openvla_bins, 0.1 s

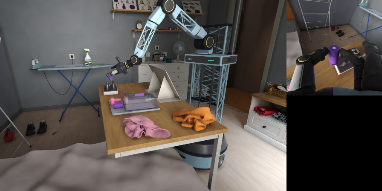R -293 -193 1445, -85 34 40, 24 -43 87, 31, tips 0 -29 176, 30 95 177, 0 25 178, -30 99 175. Base. Camera 1223, 0 -95 -30

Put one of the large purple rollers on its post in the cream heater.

123 128 139 127 135 139 27 128 128 128 128 128 128 128 128 128 128 128 128 128 128 128
